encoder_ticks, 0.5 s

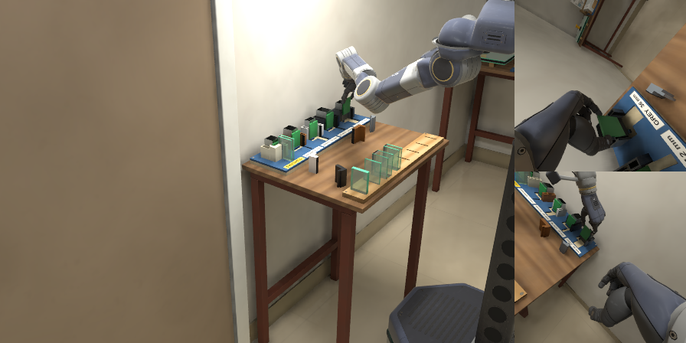R joints 100 88 -99 120 80 -46 7, 388 -339 179, -1 1 -100, 97 25 0, 25, tips 15 19 124, 15 75 126, 7 43 74, -10 40 66, -21 39 59. L joints -12 63 -45 40 60 -55 -64, 623 -148 109, 36 0 -93, 1 100 0, 25, tips 15 -19 124, 15 -74 125, 6 -44 63, -10 -42 56, -22 -41 51. Torso joints 647. Base. Camera -464 1627 880, 59 -66 -46, -76 -65 -3
3189,3053,923,3411,2958,1520,2131,25,15,19,124,15,75,126,7,43,74,-10,40,66,-21,39,59,1908,2764,1531,2503,2727,1417,1322,25,15,-19,124,15,-74,125,6,-44,63,-10,-42,56,-22,-41,51,647,0,0,2048

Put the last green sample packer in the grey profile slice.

3189,3053,923,3411,2958,1520,2131,25,15,19,124,15,75,125,7,43,74,-10,40,66,-21,39,59,1880,2765,1542,2437,2743,1454,1270,10,16,-40,119,17,-53,120,6,-44,63,-11,-42,56,-21,-41,51,647,0,0,2048
